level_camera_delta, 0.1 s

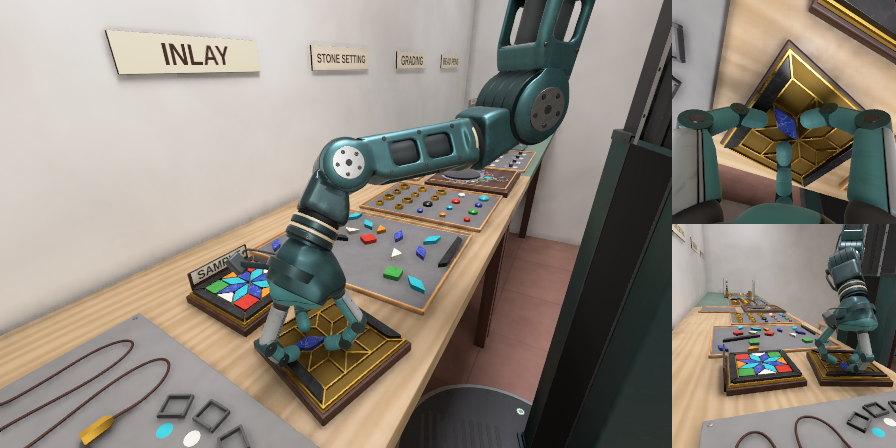R -52 329 329, -3 100 -2, 66 4 75, 41, tips 0 -29 136, 25 15 136, -24 14 136. Base. Camera 352, -2 41 91, 100 5 0

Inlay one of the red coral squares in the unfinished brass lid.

R500500500500500500506t500497501i502501500m497502500 B500500500
